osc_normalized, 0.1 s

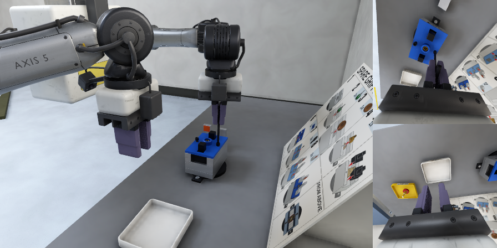R 464 -367 185, 0 0 -100, -1 100 0, 19. L 533 -120 151, 0 0 -100, 97 24 0, 5. Base. Camera 701 -684 390, -38 83 -40, 91 41 -2

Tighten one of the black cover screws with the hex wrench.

[0.000, 0.000, 0.000, 0.000, 0.000, 0.000, 0.59, 0.002, 0.003, -0.001, 0.000, 0.000, 0.338, 1.00, 0.000, 0.000, 0.000]
